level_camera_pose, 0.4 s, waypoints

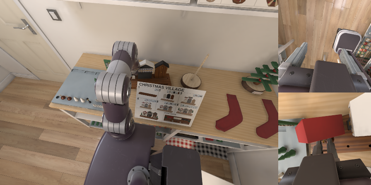R -79 710 598, -22 90 38, 97 24 0, 17. L -433 622 -452, 0 100 0, 17 0 98, 94. Base. Head -80 59. Camera 831, 0 86 52, 100 0 0
R480677400478590538597524500017 L392656137500600500517500598094 B500500500 E500500

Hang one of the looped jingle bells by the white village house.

R480677399478590538597524500032
